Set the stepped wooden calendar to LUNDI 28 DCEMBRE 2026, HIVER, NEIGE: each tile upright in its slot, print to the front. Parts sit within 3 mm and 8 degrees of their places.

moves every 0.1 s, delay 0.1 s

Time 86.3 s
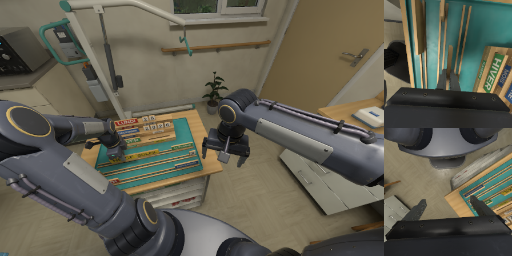C546 R525600313501600500404501527110e576531255 L413647347500600500474500597007e423537290

L535494542
L535497542
L535499541
L534501540e503517534
L535502541
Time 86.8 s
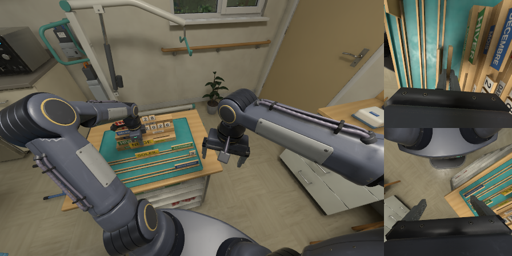C546 R525600313501600500404501527110e576531255 L432645370500600499474501597007e423544307

L533503539
L528503532
L520504523
L511504512
L503505503
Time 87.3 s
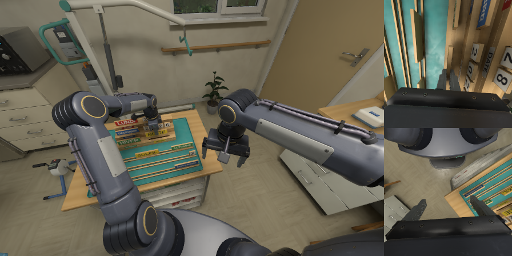C546 R525600312501600500404501527110e576531254 L447648387500600499475500597007e428552321

L501504500
L500504499
L500503499
hold
hold
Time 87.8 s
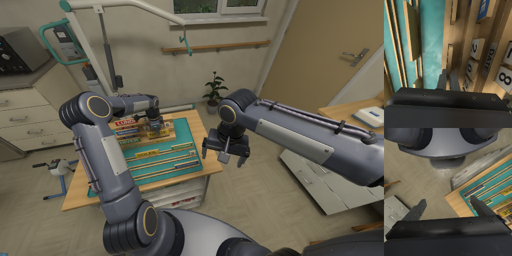C546 R525600312501600500404501527110e576531254 L447650388500600500474500597007e428553322

hold
L500500499
L499503499
L499507499
L500509499
L500510499
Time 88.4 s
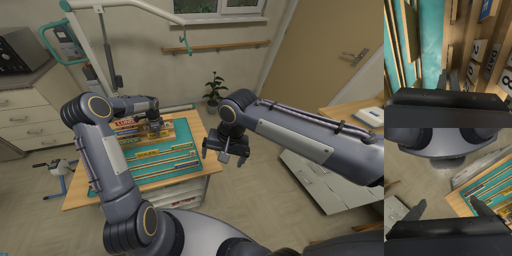C546 R525600312501600500404501527110e576531254 L446653388500600500474500597007e428554323

L500509499
hold
hold
L500499499
hold
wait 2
